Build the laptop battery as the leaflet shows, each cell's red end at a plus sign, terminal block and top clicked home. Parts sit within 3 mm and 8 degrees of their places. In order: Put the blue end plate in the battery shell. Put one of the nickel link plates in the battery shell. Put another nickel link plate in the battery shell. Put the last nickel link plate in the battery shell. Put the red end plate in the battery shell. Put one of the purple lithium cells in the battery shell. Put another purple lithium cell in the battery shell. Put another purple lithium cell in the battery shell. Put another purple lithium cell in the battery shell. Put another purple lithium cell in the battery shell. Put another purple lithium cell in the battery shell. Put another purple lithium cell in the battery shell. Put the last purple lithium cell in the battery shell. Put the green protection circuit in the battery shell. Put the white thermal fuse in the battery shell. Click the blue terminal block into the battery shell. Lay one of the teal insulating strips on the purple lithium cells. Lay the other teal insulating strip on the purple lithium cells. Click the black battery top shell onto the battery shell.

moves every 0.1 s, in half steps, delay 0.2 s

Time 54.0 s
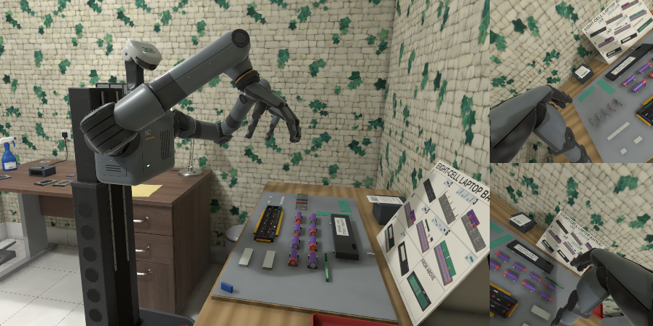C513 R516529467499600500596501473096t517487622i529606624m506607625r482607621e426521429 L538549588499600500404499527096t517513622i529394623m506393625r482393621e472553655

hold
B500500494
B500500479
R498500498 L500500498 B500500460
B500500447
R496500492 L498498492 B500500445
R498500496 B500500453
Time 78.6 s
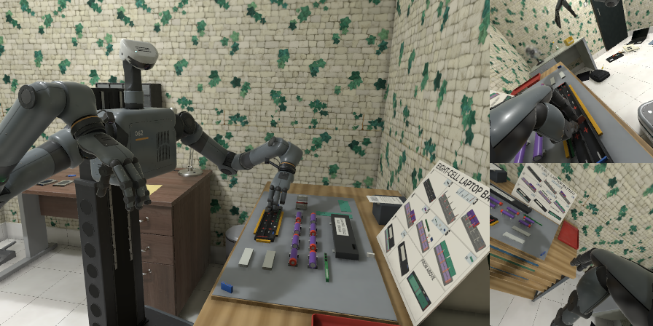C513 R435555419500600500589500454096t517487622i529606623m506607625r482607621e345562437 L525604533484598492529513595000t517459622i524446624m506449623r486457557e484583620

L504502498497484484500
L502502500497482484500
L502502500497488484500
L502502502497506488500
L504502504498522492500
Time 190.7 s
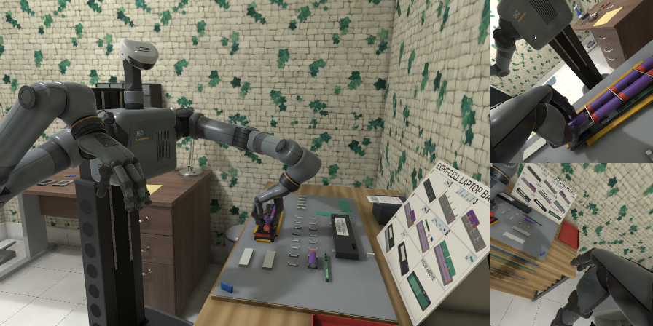C513 R435556418500600501589501454096t517487622i529606623m506607625r482607621e345562437 L517601491498600492598500478012t517468623i525439625m506439625r486457556e503547564

L500506506
L502502508
L502502506506500500500
L500506502510500497500
L500508498512498497500
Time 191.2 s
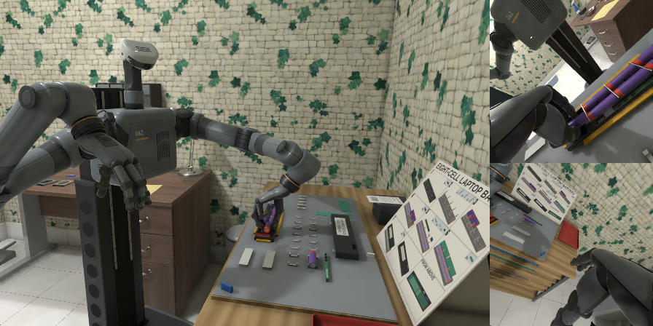C513 R435556419500600501589501454096t517487622i529606623m506607625r482607621e345562437 L517603493497600490598501478012t516468623i525439625m506439625r486457556e503548566

L500508498512498497500
L500508500510500497500
L500510500508500498500t502484495i499509497m500508497
R502498502 L500508500t501495499i500503499m500503499
Lt500501500i500499500m500499500
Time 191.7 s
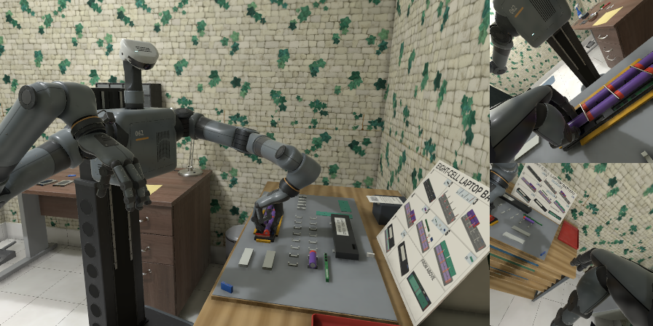C513 R435556418500600500589501454096t517487622i529606623m506607625r482607621e345562437 L517605492499600500598501479012t516468623i525439625m506439624r486457556e501547560

Li500498500m500498501
L502502500t500501500i500498500m500497501
R500500500 L500496500t500503500i500498500m500497500
R498500500 L500490500t500505500i500496500m500496500
L500482500t500505500
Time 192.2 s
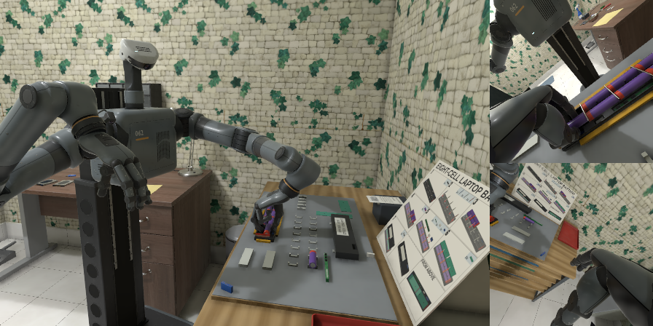C513 R435556419499600500589501454096t517487622i529606623m506607625r482607621e345562437 L517605492500600501598500479017t516470623i525436625m506436625r486457556e501547560

L500478500r500501503
L500484500t501500500r500501505
L500492500r500501505
Lr500501505
Lr500501505
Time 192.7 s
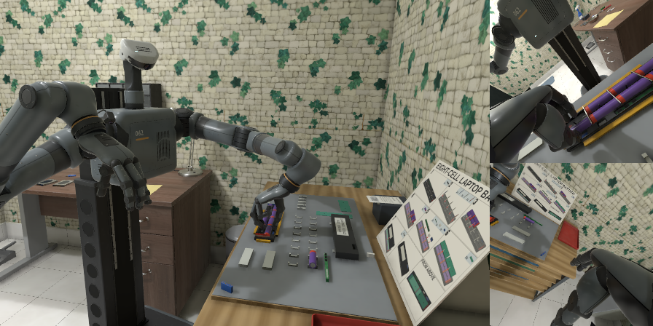C513 R435556419499600500589501454096t517487622i529606623m506607625r482607621e345562437 L517601492500600501598500479023t517473623i525433625m506433625r487458561e501546561

Lr500501505
hold
Lt500503500i500497499m500498499
L502492498500496500500m500497499
L504484494500488500500i500498500
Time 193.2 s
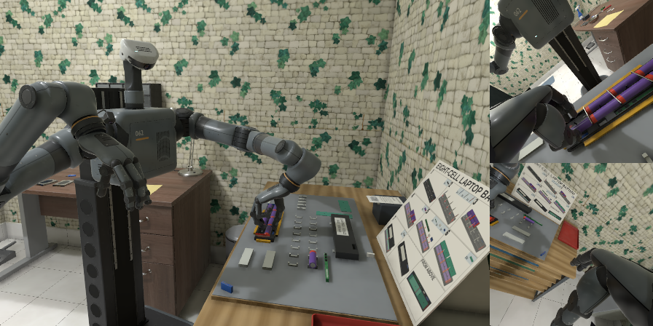C513 R435556419499600500589501454096t517487622i529606623m506607625r482607621e345562437 L517601492500600501598500479025t517474623i525432624m506432624r487459566e501546561

L507482490500476500500m500499500
L509484485500464500500e508488506
L515486479500452500500
L519486475500444500500
L519488473498436500500
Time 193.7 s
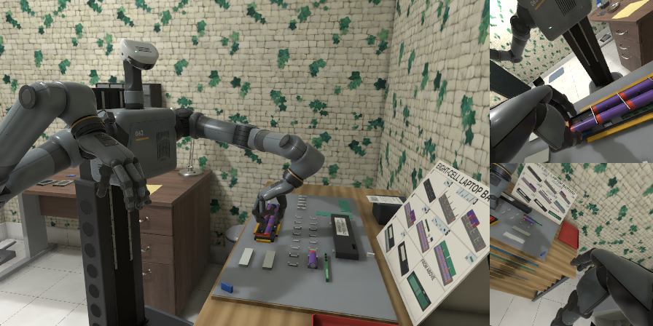C513 R435556419499600500589501454096t517487622i529606623m506607625r482607621e345562437 L519597489500600501600500507028t517476623i526431625m506431624r487459566e502544562

L520490471498430500500
L522492471498428500500
L522494469500426500500e512500541
L522494469500426500500e512494539
L522496469498428498500e510494541
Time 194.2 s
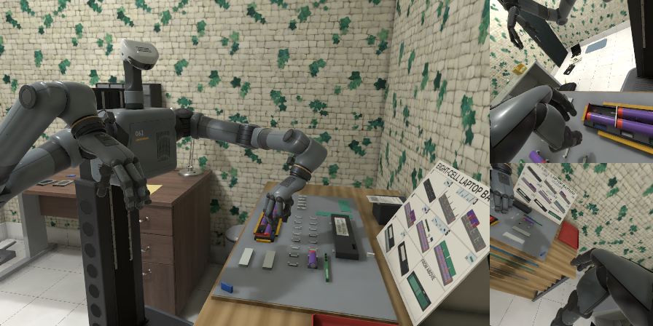C513 R435555419499600500589501454096t517487622i529606623m506607625r482607621e345562437 L526594479499600502570499572028t517476623i526431625m506431624r487459566e506544571

L520498469498426498500e510494534
L520498469498426500500e507488526
L520500469498428498500e505488518
L520502469500428498500e502488506
L520502469500428498500
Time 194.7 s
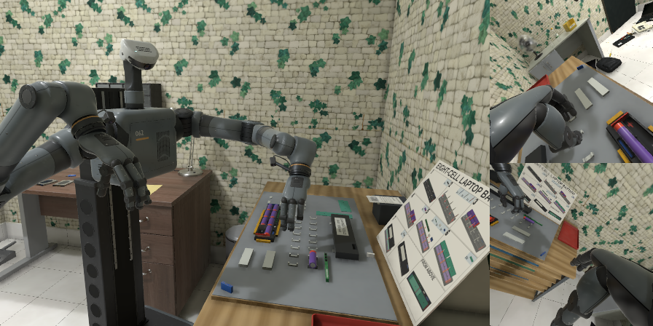C513 R435556419499600500589501454096t517487622i529606623m506607625r482607621e345562437 L531594471499600502507499600028t517476623i526431625m506431624r487459566e508541578

L522502469498428498500
L520502469498428498500
L520504467500426498500
L522506467500426498500
L520508467500428496500
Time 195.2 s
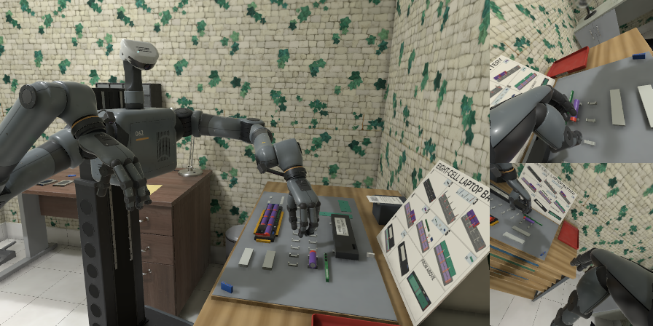C513 R435555419499600500589501454096t517487622i529606623m506607625r482607621e345562437 L537594463498600501447498585028t517476623i526431625m506431624r487459566e506540572

L518510469502430496500e470502430
L518510471502434498500e462500424
L517510477500444498500e462502428
L513514481500456498500
L509516487502470498500
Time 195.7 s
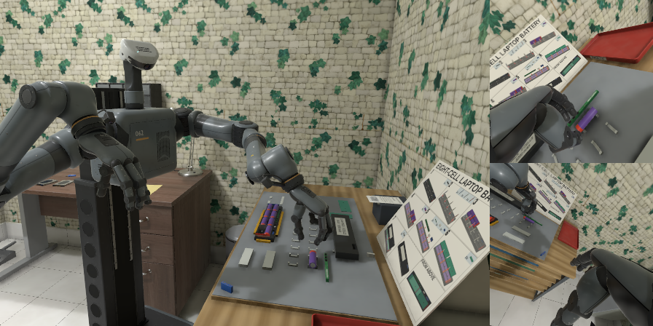C513 R435555419499600500589501454096t517487622i529606623m506607625r482607621e345562437 L542597455498600500407498538028t517476623i526431625m506431624r487459566e498541553

L506518492502480498500
L502512498
L500506500
hold
hold
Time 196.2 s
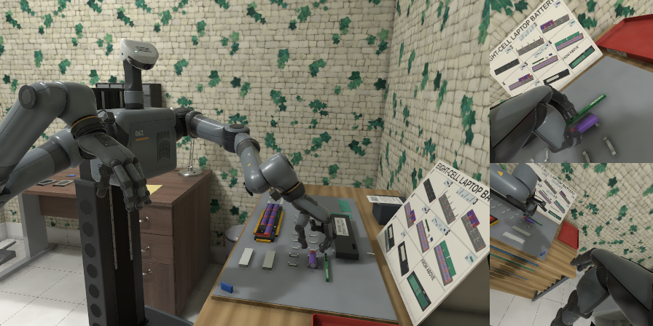C513 R435556419499600500589501454096t517487622i529606623m506607625r482607621e345562437 L544601453499600501402499522028t517476623i526431625m506431624r487459566e492543545

hold
L500504500
L500510500
L498520500
L498524500t500498500i500503500m500502500
L500522500t500495500i499505500m500504500
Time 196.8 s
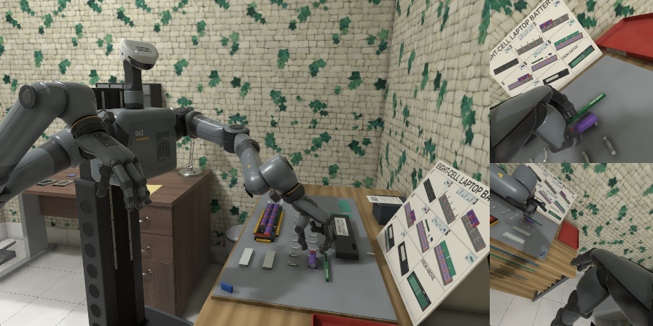C513 R435556419499600500589501454096t517487622i529606623m506607625r482607621e345562437 L544602453499600501403499522028t517476623i526431625m506431624r487459566e492545545

L500518500i499505500m500504500
L500512500t500496500i499506500m500504500
Lt500497500i499506500m500504500
Lt500497500i499506499m500504500
Lt500496500i500501499m500499500
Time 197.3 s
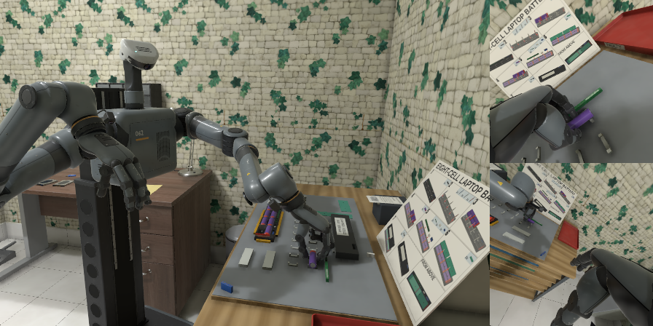C513 R435556419499600500589501454096t517487622i529606623m506607625r482607621e345562437 L544607452499600501403499522017t517471623i525438625m506436624r487459566e491547544

Lt501494499i500505499m500502499
Lt502487496i499508498m500506498r500500497
Lt502481493i499513496m500510496
hold
Lt502482494i499514495m500510497r500500497
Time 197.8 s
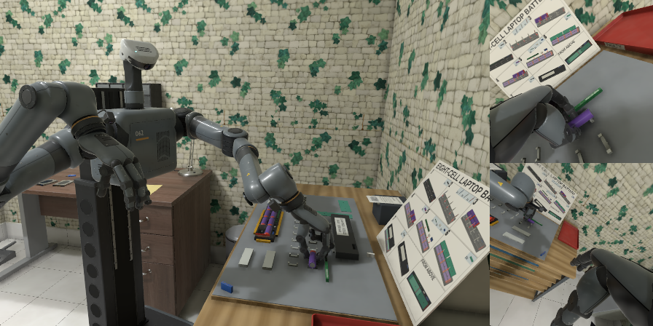C513 R435556419499600500589501454096t517487622i529606623m506607625r482607621e345562437 L544607453499600501402499522013t517467623i525438625m506437624r487459564e491547544

L498490500i499514495
L498478500r500500497
L496464502500506500500t503482494m500510496r500500497
L496458506500514500500
L491464515500530502500m500508496r500499497
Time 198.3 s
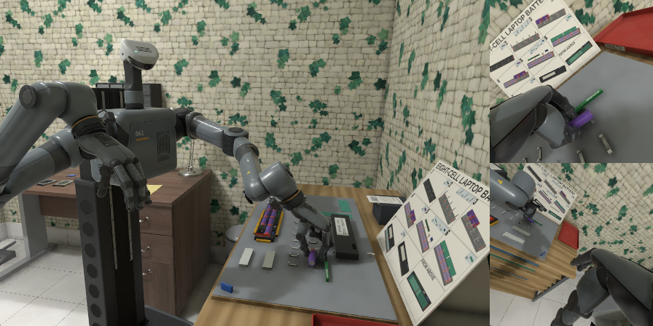C513 R435556418499600501589501454096t517487622i529606623m506607625r482607621e345562437 L543603452499600501403499524012t516468623i525440625m506439624r487459560e492545546

L485474521500544504500e545482562
L481482525502558504500e542484572
R502500502 L478484529502566504500r500499499e538486570
L476488531502570504500
R498500500 L474490529502572504500
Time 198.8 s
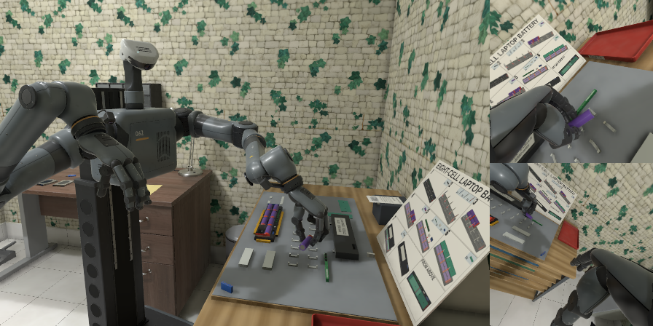C513 R435556419500600501589501454096t517487622i529606623m506607625r482607621e345562437 L539596458498600503423496564012t516468623i525440625m506439624r487458557e503540562

L471492528502574504500
L474494529504574504500
L474496529504574502500
L474496529504574502500
L472498530504574502500
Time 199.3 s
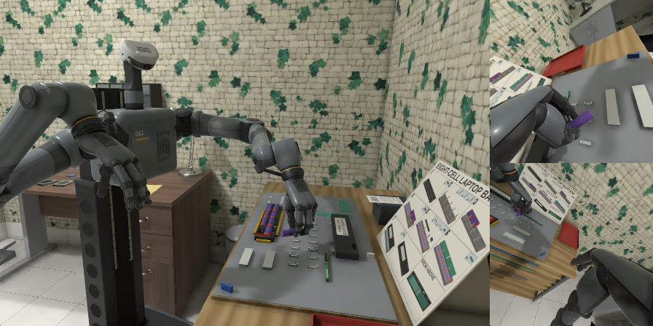C513 R435556419500600501589501454096t517487622i529606623m506607625r482607621e345562437 L531594466499600507481493598012t516468623i525440625m506439624r486457557e507540574

R500498500 L474498529504574502500
L472500530506574502500
L472500530506574500500e495498482
L472502530504574500500e495498478
R500500500 L472502532504574498500e495502476
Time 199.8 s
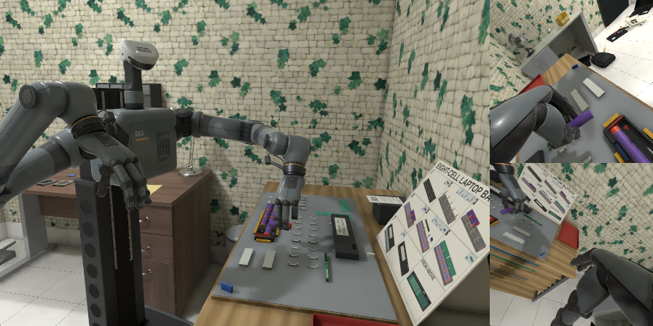C513 R435555419499600500589501454096t517487622i529606623m506607625r482607621e345562437 L525593474504599509543490590012t516468623i525440625m506439624r486457557e507541573

L470504532504574498500e495502474
L472506532504574498500e493502478
L472508530504572498500e493502478
L472508530504570498500e495496480
L475510527504566498500
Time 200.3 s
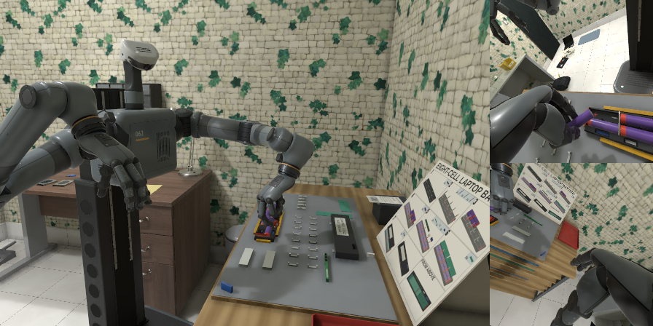C513 R435555419499600500589501454096t517487622i529606623m506607625r482607621e345562437 L517594482513599505590486541012t516468623i525440625m506439624r486457557e505542569

L477512525502556498500
L481514521502546498500
L487514517502538498500
L489516511500526498500
L494518506500514500500
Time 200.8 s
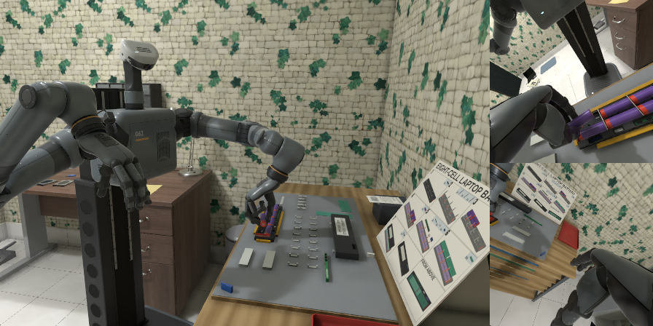C513 R435555419499600500589501454096t517487622i529606623m506607625r482607621e345562437 L511597489516599498598484486012t516468623i525440625m506439624r486457557e505542567

L498512504502508500500t504481493
hold
L500500500
hold
hold
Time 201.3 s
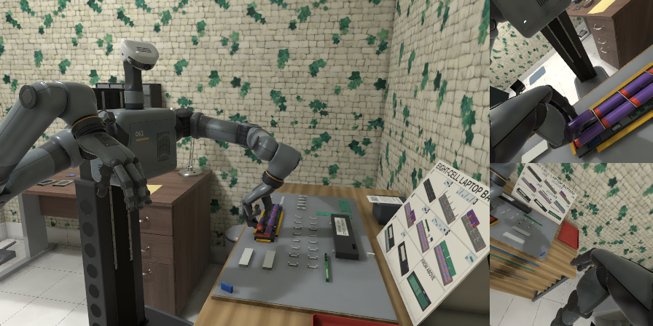C513 R435556419499600500589501454096t517487622i529606623m506607625r482607621e345562437 L510600490516599497596483478012t517468623i525440625m506439624r486457557e504544567

L498504500486498503500
L498508502474498505500
L500510506482498503500
L500510504
L500506506
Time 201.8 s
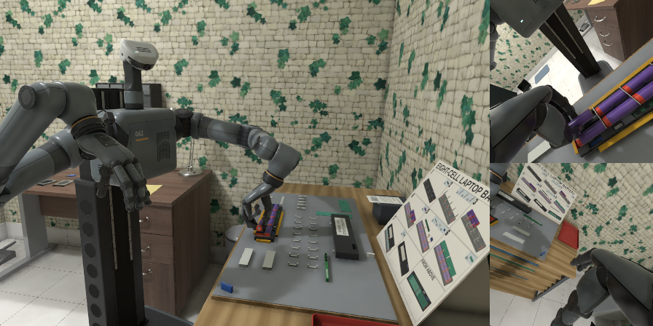C513 R435555419499600500589501454096t517487622i529606623m506607625r482607621e345562437 L510602490514598486597483482012t517468623i525440625m506439624r486457557e506546573

L500504508
L500504506504500500500
L500506502510500499500
L500508498514500497500
L500510498512500497500
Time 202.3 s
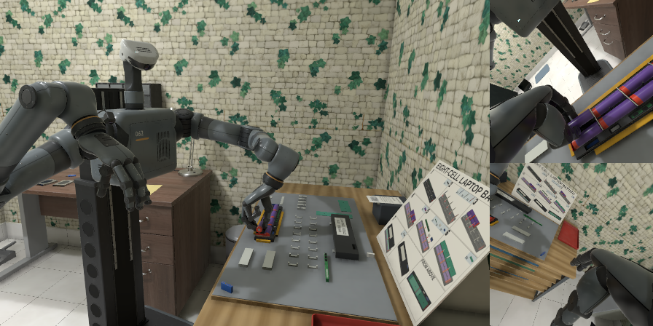C513 R435555419499600500589501454096t517487622i529606623m506607625r482607621e345562437 L510603491515598490597483481012t517468623i525440625m506439624r486457557e506547573

L500508500510500497500
L502508500508500500500t502486496i499510497m500505498e495492482
R502500502 L502508500504500500500t501495499i500503499m500502499
Lt500501500i500499500m500499500
L504504500t500502500
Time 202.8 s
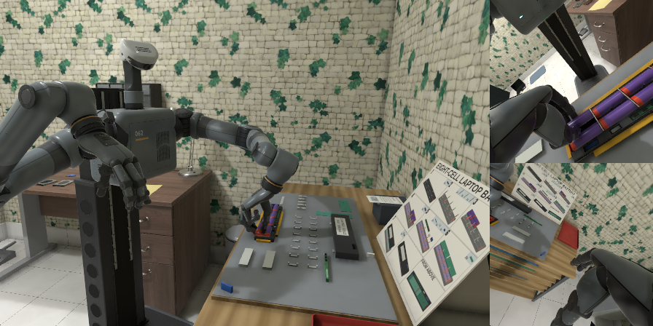C513 R434555419500600500589501454096t517487622i529606623m506607625r482607621e345562437 L510605491516599497596483479012t517468623i525439625m506438624r486457557e504545568

L504502500t500503500i500499499m500499499
L504496500t500504500i500499499m500499499
L504488500t500505501i500498500m500498500
L502482500t500506501m500498500
L500480500t500503500i500497500m500499500r500501502
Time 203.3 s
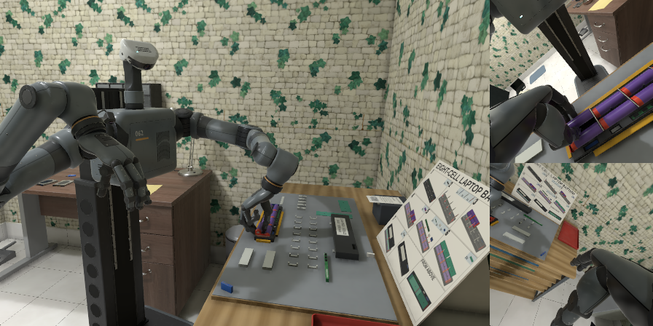C513 R435556419499600500589501454096t517487622i529606623m506607625r482607621e345562437 L510603491516599497596483480019t517471623i525435625m506435624r486457557e504545568

L500484500t500501500m500499500r500501505
L500492500m500500501r500502507
L500496500m500499501r500502506
R500500500 Lr500501505
hold
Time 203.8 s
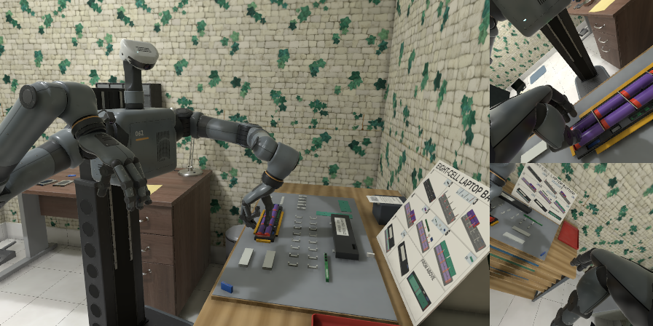C513 R435556419499600500589501454096t517487622i529606623m506607625r482607621e345562437 L510600490516599497596483480023t517473623i525433625m506434624r487460564e505544568

hold
L498490502
L500480500
L500466500
L498458500
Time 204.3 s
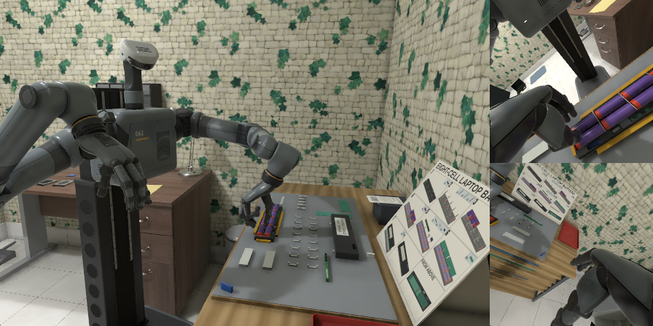C513 R435556419499600500589501454096t517487622i529606623m506607625r482607621e345562437 L510598491516599497596483479023t517473623i525433625m506434625r487460566e505543568

L500460500
L500468500
L500482500
hold
hold
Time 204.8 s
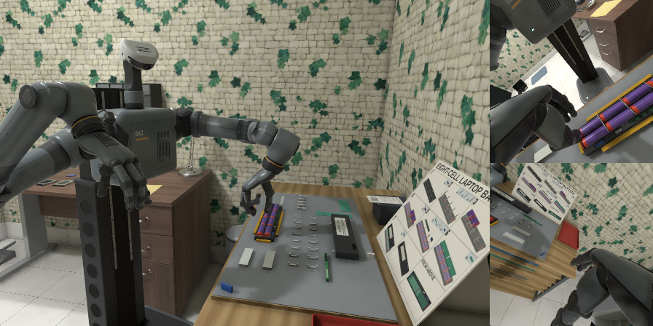C513 R435556419499600500589501454096t517487622i529606623m506607625r482607621e345562437 L510589490516599497596483479023t517473623i525433625m506434625r487460566e505539568

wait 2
B504500497
B515500489
B530499477
R506504494 B543499465
L508506492 B551498460
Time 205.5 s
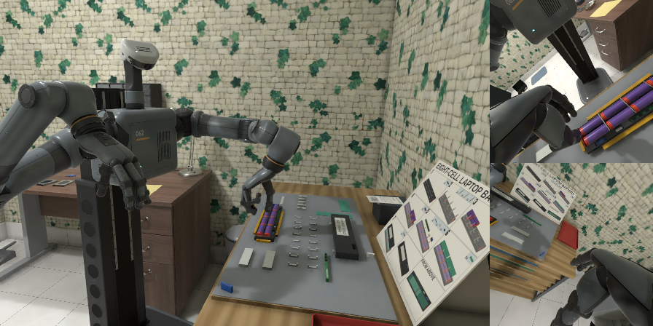C513 R435555415500600500587500451096t517487622i529606623m506607625r482607621e347562436 L513588484517598496596483476023t517473623i525433625m506434625r487460566e512539561

B554498458
B551498460
L496498502 B542499468
B529499479
B514500490
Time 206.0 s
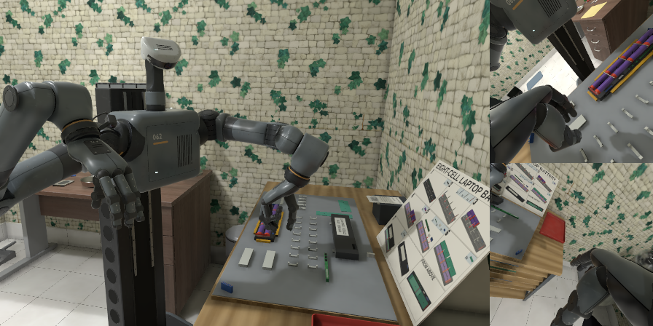C513 R438556396499600501580501440096t517487622i529606623m506607625r482607621e353562430 L525589454515599494592484463023t517473623i525433625m506434625r487460566e534539529

R496496508 L496496508
hold
hold
R502500498
hold
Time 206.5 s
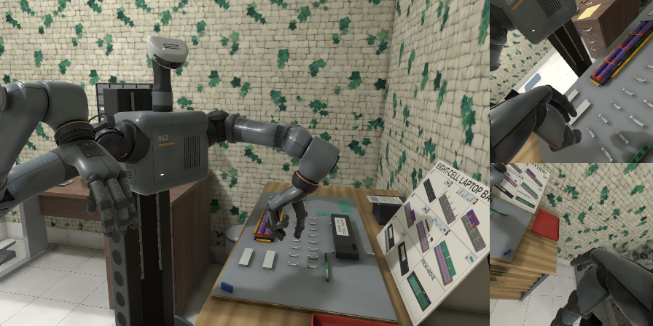C513 R438555393500600500578500438096t517487622i529606623m506607625r482607621e354562429 L526589448516599493590483461023t517473623i525433625m506434625r487460566e537539525

hold
hold
hold
Lt500502501i500496501m500502499
Lt499513503i501485503m500513489
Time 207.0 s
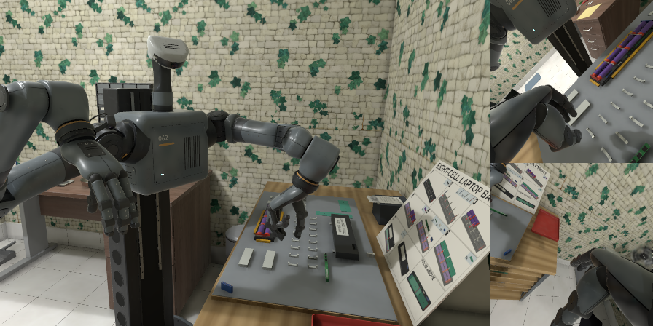C513 R438555393500600500578501438096t517487622i529606623m506607625r482607621e354562429 L527589448515599493590483461023t517473623i525433625m506434625r487460566e537539525

Lt500527502i503472502m500519473
Lt500533499i503469499m500520458
Lt501528496i502476496m500511465
Lm500502481
Lm500501493
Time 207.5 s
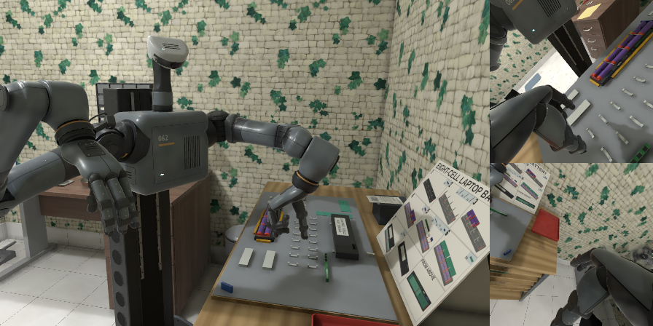C513 R438555393500600501578501438096t517487622i529606623m506607625r482607621e354562429 L527589448515599494590483461056t516502625i528403626m506456590r487460566e537539525

Lm500500495
Lt500499500i500502500m500500496
L502498500500494500500t500494501i499507501
L504494500500486500500t500488502i499511501
L506492500500474502500t500486500i499514498
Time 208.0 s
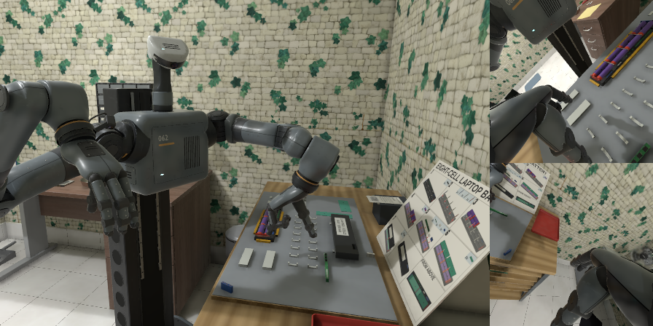C513 R438555393500600501578501438096t517487622i529606623m506607625r482607621e354562429 L527589448516599494591483461069t517512622i529396624m506456575r487460566e537539525

L508492500500464502500t500486494i499513494
L512494497500452502500t500488490i499513488
L516496497500442504500t500487485i499512486
L518498497498434504500t500489489i499511490e518502541
L520498497498428504500t500489493i499510495e521494551
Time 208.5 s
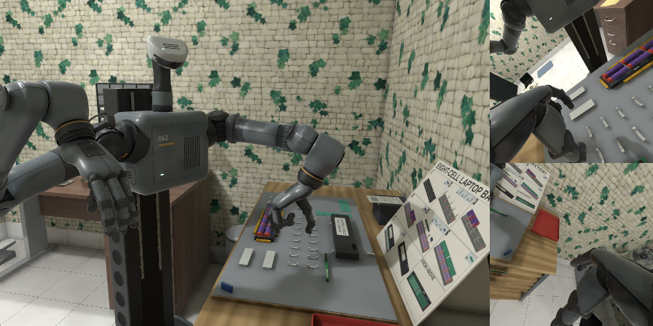C513 R438555393500600501578501438096t517487622i529606623m506607625r482607621e354562429 L529587448516599500599484494037t517491617i527418616m506456575r487460566e540540531

L520498499498424504500t500490498i499509499e519500553
L520498499498424504500t500488499i499511500e517500553
L520500499496426504500i500505500
L520504499496426502500t500494500i500505500
L520504499496424502500t500505500i500502499
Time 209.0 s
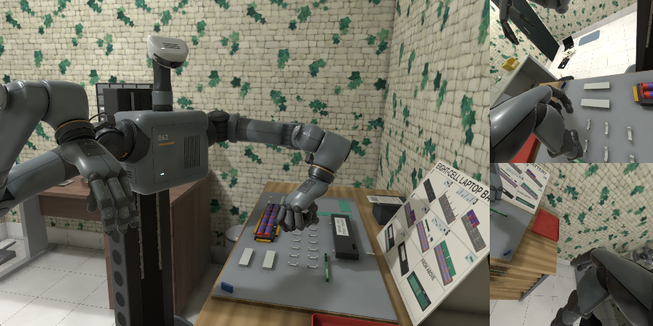C513 R439556393500600501578501438096t517487622i529606623m506607625r482607621e354562429 L534587447509599508579488559012t517474608i526434609m506456575r487460566e545539545

L520504499496426502500i500501500
L520504499496426502500t500501500i500501500
L518504499496424500500
L518506499496424500500t500496500
L518508499496424500500i500501500e501498514
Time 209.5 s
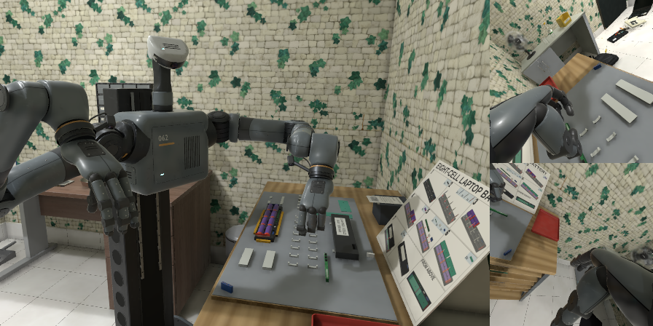C513 R439555393500600501578501438096t517487622i529606623m506607625r482607621e354562429 L540588447501600509513491599010t517474608i525437609m506456575r487460566e547538556

L520510499496424498500t500496498i499505498m500500498r500500499
L520510499496424498500t500498500i500500501m500501500r500500501
L518512499496424498500t500497499i500503499m500500499r500500499
L518514499496424498500t500500501i500497501m500500501r500500501
L518518499498424496500
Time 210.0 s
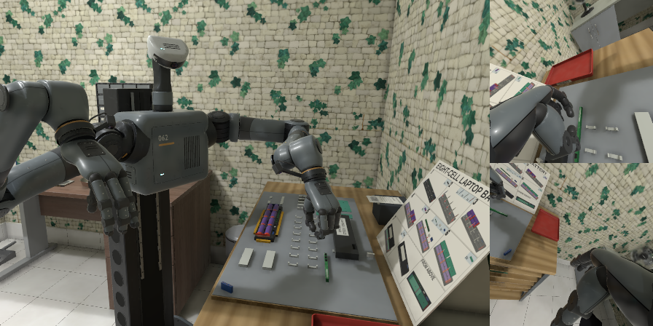C513 R438555393500600501578501438096t517487622i529606623m506607625r482607621e354562429 L545591446497600505450494587005t517470607i525440609m506456574r487460566e547540556

L518520497500424496500e491512452
L516522497500428496500
L514524499500434496500
L512530499500444496500
L510534499500454498500
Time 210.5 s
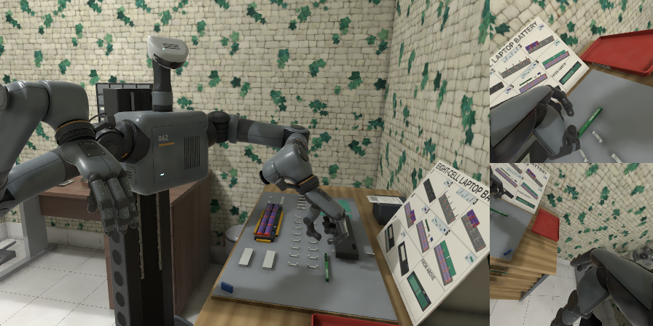C513 R438556393500600501578501438096t517487622i529606623m506607625r482607621e354562429 L550596446498600501404498529006t517470608i525437609m506456575r487460567e544545543

L508534500502470498500
L504530500502484498500
L500520500500494500500
L500510502500498500500
hold
